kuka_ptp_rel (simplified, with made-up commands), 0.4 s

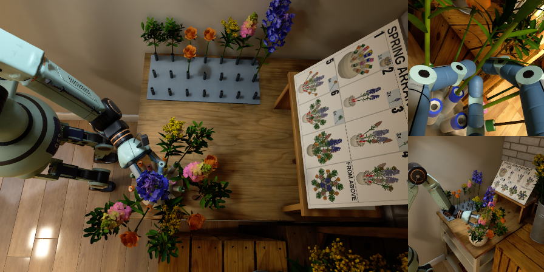R joints 5 17 131 52 -62 72, 486 -221 206, 62 -75 -21, -77 -64 1, 10, tips 0 -9 144, 12 8 147, -14 7 146. Torso joints 204. Base. Camera 589 -324 955, 4 32 -95, 100 1 4

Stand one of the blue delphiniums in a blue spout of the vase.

PTP_REL {A1 -0.18, A2 1.36, A3 0.04, A4 -0.38, A5 -0.93, A6 1.15}
GRIP(0.0)
